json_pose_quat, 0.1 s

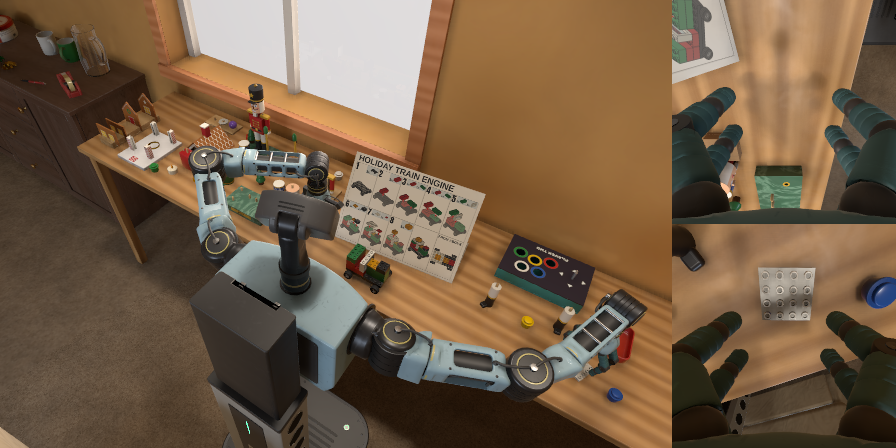R 445 -632 81, 0 0 -100, -41 -91 0, 68, tips 19 -42 131, 19 42 131, -19 42 131, -19 -42 131. L 420 198 122, 0 1 -100, -100 1 0, 78, tips 18 47 131, 19 -47 131, -19 -47 131, -19 46 131. Base. Camera -400 -377 1163, 59 36 -73, 55 -84 3
{"right": {"position": [0.445, -0.632, 0.081], "rotation": [0.002, 0.977, -0.211, 0.001], "gripper": 0.068, "thumb": [0.019, -0.042, 0.131], "index": [0.019, 0.042, 0.131], "middle": [-0.019, 0.042, 0.131], "ring": [-0.019, -0.042, 0.131]}, "left": {"position": [0.420, 0.198, 0.122], "rotation": [0.004, -0.703, 0.711, 0.001], "gripper": 0.078, "thumb": [0.018, 0.047, 0.131], "index": [0.019, -0.047, 0.131], "middle": [-0.019, -0.047, 0.131], "ring": [-0.019, 0.046, 0.131]}, "base": [0.000, 0.000, 0.000]}

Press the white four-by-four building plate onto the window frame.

{"right": {"position": [0.445, -0.633, 0.067], "ring": [-0.019, -0.041, 0.131]}, "left": {"position": [0.421, 0.198, 0.122]}}
